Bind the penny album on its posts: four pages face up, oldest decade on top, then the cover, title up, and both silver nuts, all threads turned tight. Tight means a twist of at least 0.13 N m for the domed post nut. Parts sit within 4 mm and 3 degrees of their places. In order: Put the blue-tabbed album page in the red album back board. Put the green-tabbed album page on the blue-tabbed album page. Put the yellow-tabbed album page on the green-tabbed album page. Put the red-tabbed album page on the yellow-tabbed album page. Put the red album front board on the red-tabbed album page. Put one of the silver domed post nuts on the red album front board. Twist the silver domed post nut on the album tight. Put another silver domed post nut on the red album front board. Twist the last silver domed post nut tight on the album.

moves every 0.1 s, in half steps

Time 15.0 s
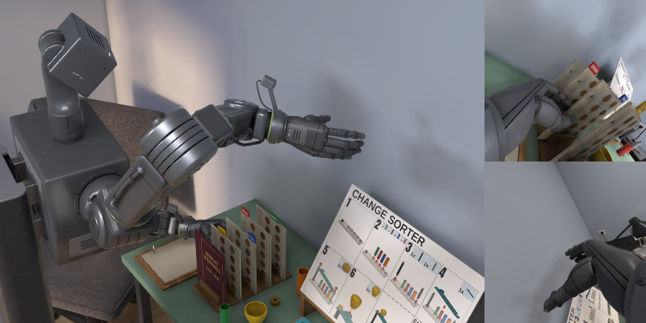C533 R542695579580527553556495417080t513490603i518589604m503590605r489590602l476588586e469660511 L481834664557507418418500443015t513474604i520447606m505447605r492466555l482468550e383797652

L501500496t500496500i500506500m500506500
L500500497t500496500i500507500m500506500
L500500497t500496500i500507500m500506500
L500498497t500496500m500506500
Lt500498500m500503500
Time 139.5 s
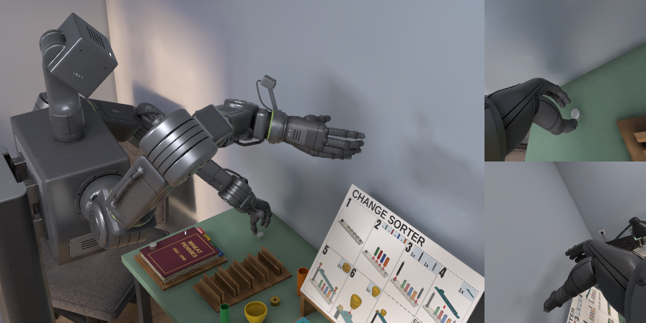C533 R542695579580527553556495417080t513490603i518589604m503590605r489590602l476588586e469660511 L503849697500600500442500419029t512482604i519440605m506439605r491466555l482467550e429759689

hold
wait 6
L499504501
L497510503
L497520503
L499526501
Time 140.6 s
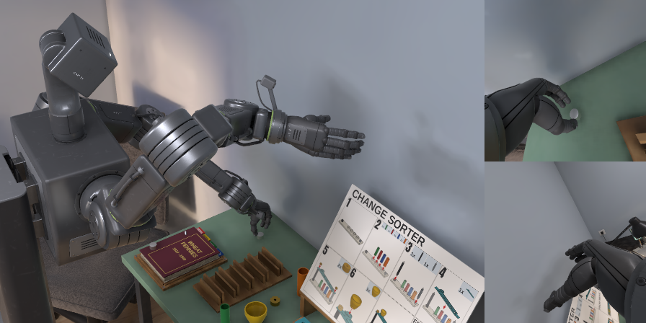C533 R542695579580527553556495417080t513490603i518589604m503590605r489590602l476588586e469660511 L503851698500600500442500419029t512482604i519440605m506439605r491466555l482467550e429760688

L499524501
L500518500
L497510500
hold
hold
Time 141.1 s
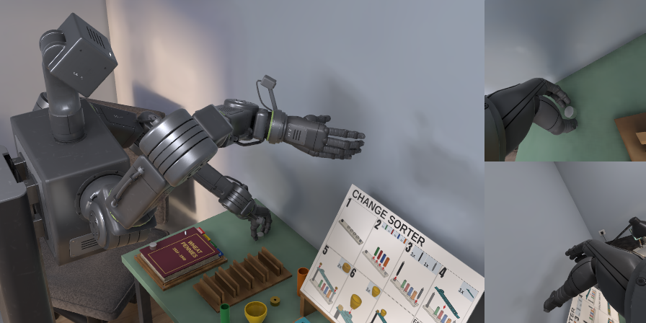C533 R542695579580527553556495417080t513490603i518589604m503590605r489590602l476588586e469660511 L503855698500600500442500419029t512482604i519440605m506439605r491466555l482467550e430763685

Lt500498500i500502500m500502500
Lt500492500i500508500m500507500
Lt500493500i501507500
L499500499t500495499i500502500m500501500r500500499
Lt500500501i500501500m500501500r501500500
Lt500497500i500505500m500504500
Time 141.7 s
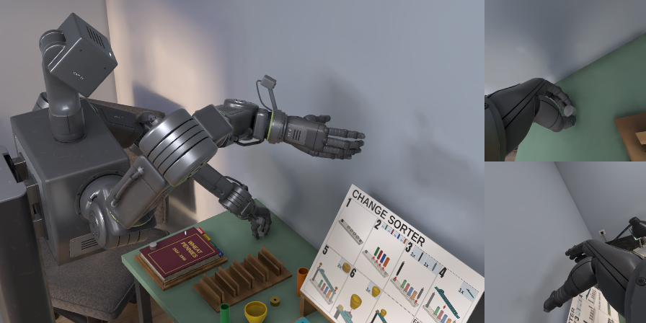C533 R542695579580527553556495417080t513490603i518589604m503590605r489590602l476588586e469660511 L503855698500600500442500419018t513475604i520445605m506444605r492466555l482467550e430763685

Li500505500m500504500
L497498500t500495500m500504501r499500500
Lt501496499i499501499m499500500
Lt501491498i499503499m500501499r499500499l500500499
Lt502487496i499506498m500504498r500500497l500500498
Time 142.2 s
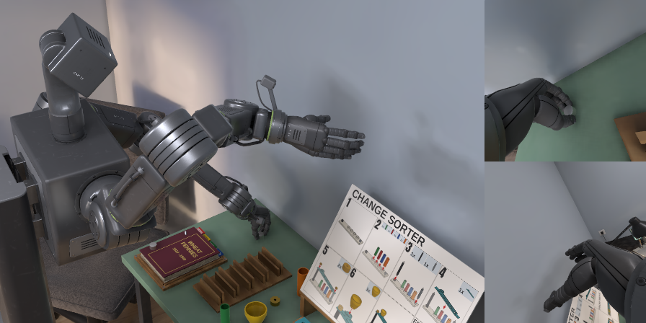C533 R542695579580527553556495417080t513490603i518589604m503590605r489590602l476588586e469660511 L503855698500600500442500419014t512474605i520447606m505447605r491467555l482467550e430763685

Li499507498m500504498
Li499509498m500506498l501500498
Lr500500498l501500498
Lt501493498i499507498m500503499r500500498
Lt501492498r500500498l500500498
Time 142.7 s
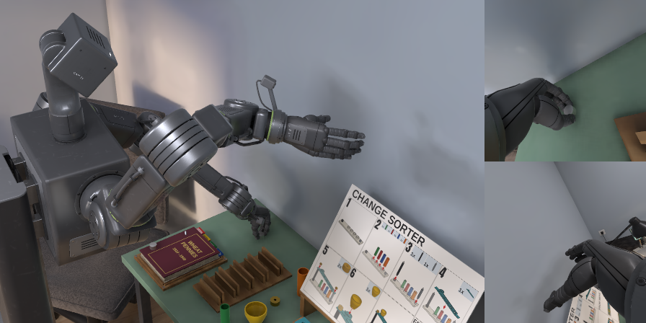C533 R542695579580527553556495417080t513490603i518589604m503590605r489590602l476588586e469660511 L503855698500600500442500419012t513473604i520448606m506448605r492467552l483467546e430763685

Lr500500498l500500498
L497500500r500500498
hold
L499500499
Li499505498r500499499l500499499
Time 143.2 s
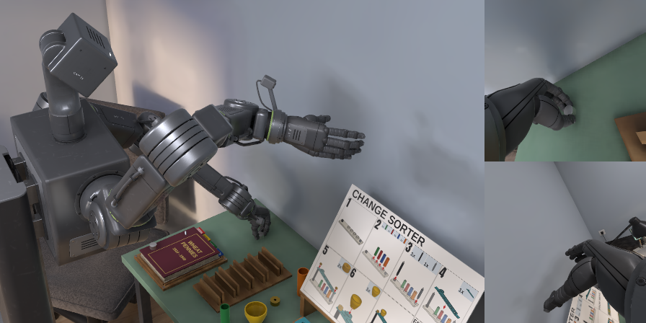C533 R542695579580527553556495417080t513490603i518589604m503590605r489590602l476588586e469660511 L503855698500600500442500419013t512474605i520448606m506449605r492467549l482467545e430763685

L499496499
L497490500
L492480500
L484470499500502500500
L466464497500504500500r500499499l500499499
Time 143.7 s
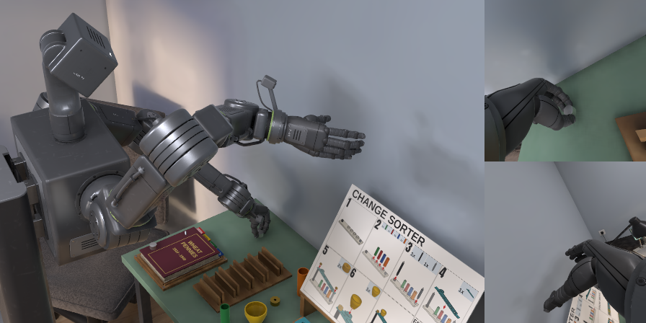C533 R542695579580527553556495417080t513490603i518589604m503590605r489590602l476588586e469660511 L502853698500600500442500419013t512474605i520448605m506448605r492466549l482466544e429762687

L446462494500506500500e459468555
L421462491500506500500e439464563
L402464490500508500500t501489497i499507499m499503499r499499499e426464565
L390468488500510500500t502488496i499507498m499504498e415468559
L384474488500512500500t502487496e411472552
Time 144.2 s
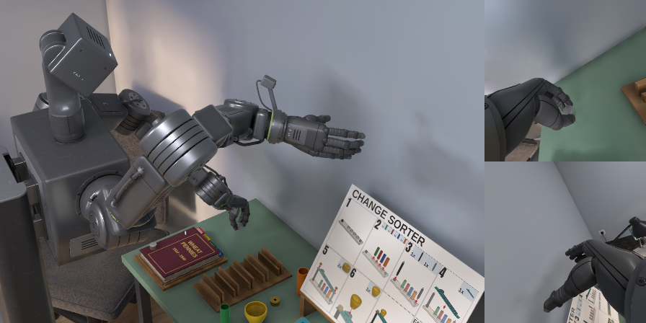C533 R542695579580527553556495417080t513490603i518589604m503590605r489590602l476588586e469660511 L485845696500600500437501422012t512473605i521448606m505448605r491465547l482465543e415754701

L381478488499512501500t502488496i498508497r500499500e408474543
L381484488499512501500e409476536
L387490488499510501500e416480527
L395496488499510501500e425484518
L412502488499508501500
